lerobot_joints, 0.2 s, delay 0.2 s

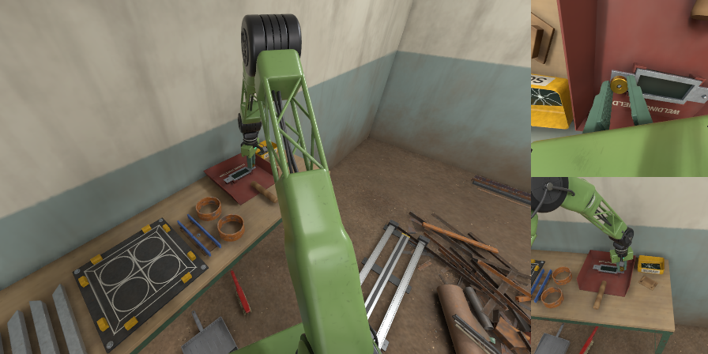R joints 5 45 98 0 37 -54, 896 -71 847, 1 0 -100, -76 66 -1, 25. Torso joints 591. Base. Camera 20 166 1523, 73 -26 -64, -34 -94 0
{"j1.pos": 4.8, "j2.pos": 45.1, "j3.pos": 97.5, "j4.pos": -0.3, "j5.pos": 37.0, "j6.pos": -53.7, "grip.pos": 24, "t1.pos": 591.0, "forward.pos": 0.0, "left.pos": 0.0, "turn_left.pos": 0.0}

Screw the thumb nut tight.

{"j1.pos": 4.8, "j2.pos": 45.5, "j3.pos": 97.6, "j4.pos": -0.3, "j5.pos": 36.6, "j6.pos": -53.6, "grip.pos": 15, "t1.pos": 590.9, "forward.pos": 0.1, "left.pos": -0.1, "turn_left.pos": 0.0}
